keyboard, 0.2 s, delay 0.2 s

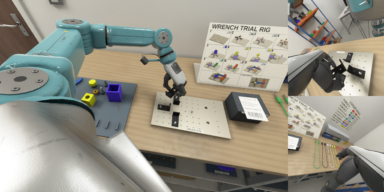R 548 173 21, 0 100 1, 77 0 64, 96, tips 15 -12 123, 21 106 124, 4 106 125. L 124 423 378, 0 100 0, -71 0 71, 13, tips 18 -28 106, 18 -66 108, 6 -45 64. Base. Head 50 50. Camera 517, 0 76 65, 100 0 0

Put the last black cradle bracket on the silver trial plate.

L> d22 s13 e14 x13
